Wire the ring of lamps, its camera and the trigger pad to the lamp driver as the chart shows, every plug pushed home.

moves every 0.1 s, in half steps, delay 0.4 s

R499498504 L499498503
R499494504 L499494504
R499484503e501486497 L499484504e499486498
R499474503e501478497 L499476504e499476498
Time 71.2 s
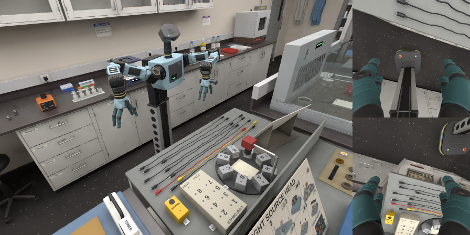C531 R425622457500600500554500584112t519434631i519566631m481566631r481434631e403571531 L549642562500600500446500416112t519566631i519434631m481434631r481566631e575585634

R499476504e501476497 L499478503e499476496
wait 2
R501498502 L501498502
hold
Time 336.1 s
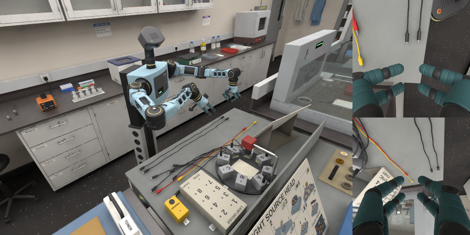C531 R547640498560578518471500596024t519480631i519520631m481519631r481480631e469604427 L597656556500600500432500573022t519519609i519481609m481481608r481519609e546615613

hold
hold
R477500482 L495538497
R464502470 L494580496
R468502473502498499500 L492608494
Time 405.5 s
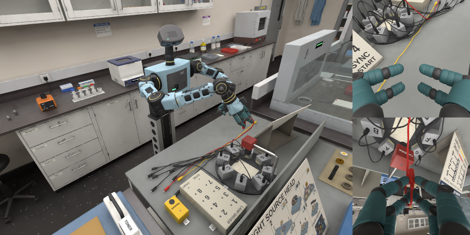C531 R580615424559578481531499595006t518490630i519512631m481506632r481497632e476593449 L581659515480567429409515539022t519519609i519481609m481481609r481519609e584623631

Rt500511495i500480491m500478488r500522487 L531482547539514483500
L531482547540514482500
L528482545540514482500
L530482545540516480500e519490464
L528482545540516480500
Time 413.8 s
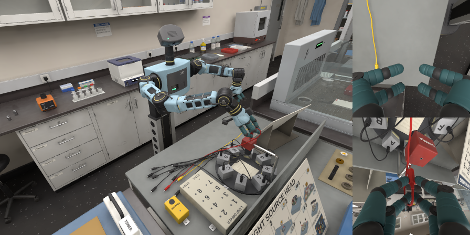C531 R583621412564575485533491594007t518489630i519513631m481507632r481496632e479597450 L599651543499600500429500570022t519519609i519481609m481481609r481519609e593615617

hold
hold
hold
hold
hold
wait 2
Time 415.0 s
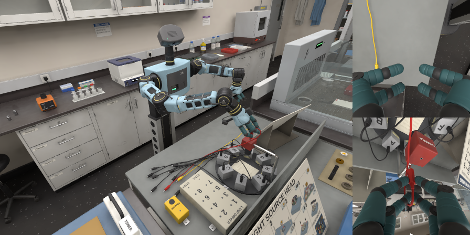C531 R583621412564575485533491594007t518489630i519513631m481507632r481496632e479597450 L599651543499600500429500570022t519519609i519481609m481481609r481519609e593615617

R498506520
R499506522501500502500
R498504520
R500504513
R504504505
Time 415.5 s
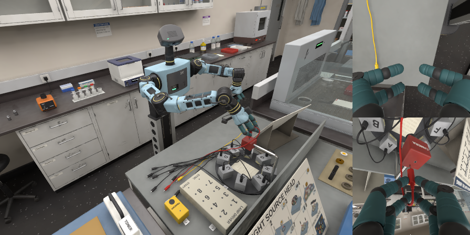C531 R583622416563576485533491594007t518489630i519513631m481507632r481496632e478598450 L599651543499600500429500570022t519519609i519481609m481481609r481519609e593615617

R506504500
R506504498
R506504498
R504504499
R503506501
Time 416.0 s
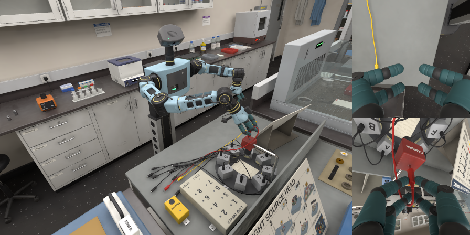C531 R584624419563577485533491594007t518489630i519513631m481507632r481496632e478598450 L599651543499600500429500570022t519519609i519481609m481481609r481519609e593615617

R499506503
R496508501
R494508502t500515493i500476487m500474484r500526483
R494508502t500517492i500472485m500470481r500530480
R496508501t501520490i500469481m500467477r500533476
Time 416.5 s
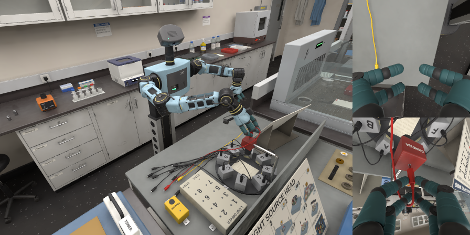C531 R586625419563577485533491594007t518489630i519513631m481507632r481496632e480599451 L599651543499600500429500570022t519519609i519481609m481481609r481519609e593615617

Rt501522488i500466478m500464473r500536472
Rt501524486i500463474m500461469r500539468
Rt500525485i500461472m500460467r500540466
R496502501
hold
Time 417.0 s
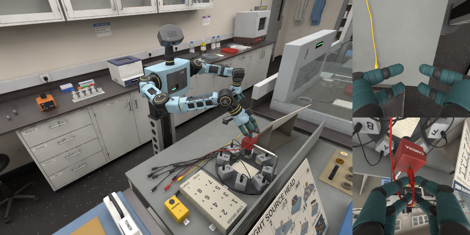C531 R585626419563577485533491594007t518490630i519513631m481506632r481497632e479599450 L599651543499600500429500570022t519519609i519481609m481481609r481519609e593615617

hold
R498506501
R498510501
R500512500
R500516500
R502518499
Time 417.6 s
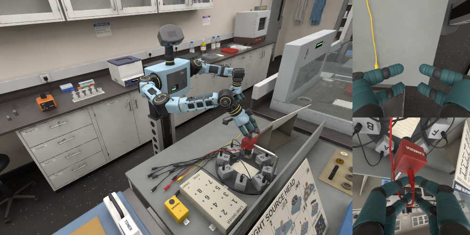C531 R585626419563577485533491594006t518490630i519513631m481506632r481497632e479599450 L599651543499600500429500570022t519519609i519481609m481481609r481519609e593615617

R501522497
R501524497
R502526499
hold
hold
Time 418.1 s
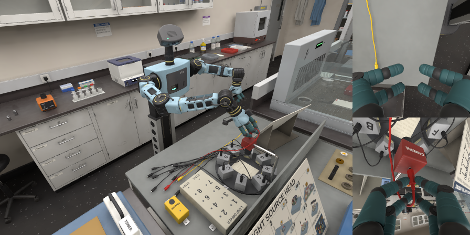C531 R585626419563576485533491594006t518490629i519513631m481506632r481497632e479600451 L599651544499600500429500570022t519519609i519481609m481481609r481519609e593615617

R501520497e502502499
R501514497e496496499
R499508498e497498499
R497504499
hold
